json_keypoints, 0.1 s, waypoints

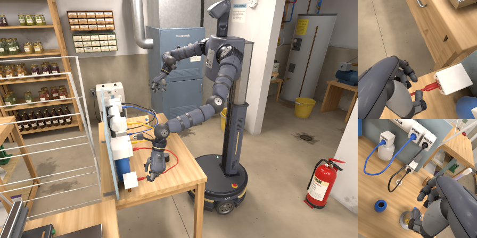R 469 5 271, -3 13 -99, 97 23 0, 8, tips 18 30 106, 18 64 108, 6 43 74, -10 41 66, -21 40 60. L 604 596 82, 45 -28 -85, 14 -92 38, 8, tips 18 -30 107, 18 -64 107, 6 -43 75, -10 -40 67, -21 -39 60. Base. Camera 595 1388 766, -16 -88 -45, -98 19 -1
{"right": {"points": [472.7, -11.0, 390.3, 454.9, 2.0, 271.5, 482.2, 8.4, 271.4], "thumb": [17.6, 30.3, 106.1], "index": [17.7, 63.7, 107.6], "middle": [6.2, 43.1, 74.0], "ring": [-9.7, 40.5, 66.1], "little": [-21.1, 39.6, 59.6]}, "left": {"points": [549.9, 630.0, 184.1, 606.1, 583.5, 87.8, 602.2, 609.3, 77.1], "thumb": [17.6, -30.3, 106.5], "index": [17.8, -63.5, 107.5], "middle": [6.2, -43.5, 74.7], "ring": [-9.8, -40.1, 66.6], "little": [-21.3, -38.7, 60.1]}, "base": [0.0, 0.0, 0.000]}

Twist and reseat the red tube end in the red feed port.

{"right": {"points": [472.6, -10.6, 389.4, 454.9, 2.9, 270.6, 482.4, 9.0, 270.5], "thumb": [17.5, 30.3, 106.1], "index": [17.6, 63.3, 107.6], "middle": [6.6, 43.5, 73.5], "ring": [-9.8, 40.7, 65.3], "little": [-21.8, 39.6, 59.1]}, "left": {"points": [558.2, 624.6, 163.2, 613.6, 578.6, 66.3, 609.7, 604.0, 56.0], "thumb": [17.5, -30.4, 106.6], "index": [17.1, -63.9, 107.8], "middle": [6.4, -43.6, 74.5], "ring": [-10.2, -40.0, 65.3], "little": [-21.3, -38.8, 59.6]}, "base": [-0.1, 0.0, 0.000]}
